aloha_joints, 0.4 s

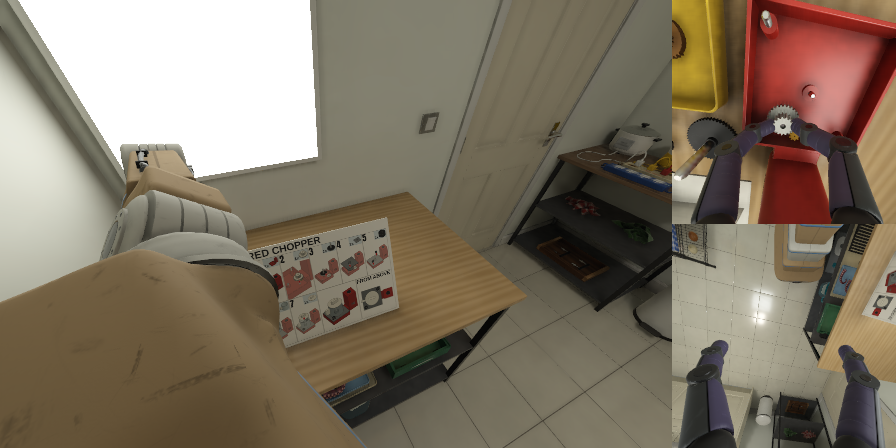R joints 150 -10 -147 63 -66 81 58, 409 -137 560, 0 0 -100, 0 100 0, 126, tips 0 -74 146, 0 74 147. L joints -42 87 -60 71 13 16 1, -36 672 34, 0 0 -100, 1 100 0, 14, tips 0 15 146, 0 -16 146. Torso joints 683. Base. Head 57 40. Camera 59 75 722, 41 64 -65, 84 -54 0
[-0.732, 1.513, -1.048, 1.241, 0.219, 0.281, 0.017, 0.11, 0.000, 0.015, 0.146, 0.000, -0.016, 0.146, 2.623, -0.181, -2.558, 1.105, -1.161, 1.414, 1.008, 1.00, 0.000, -0.074, 0.146, 0.000, 0.074, 0.147, 0.683, 0.000, 0.000, 0.000, 1.001, 0.701]

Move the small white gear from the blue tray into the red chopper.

[-0.733, 1.509, -1.049, 1.239, 0.221, 0.279, 0.016, 0.13, 0.000, 0.017, 0.146, 0.000, -0.018, 0.146, 2.623, -0.180, -2.558, 1.105, -1.161, 1.414, 1.007, 1.00, 0.000, -0.074, 0.146, 0.000, 0.074, 0.147, 0.683, 0.000, 0.000, 0.000, 1.000, 0.701]
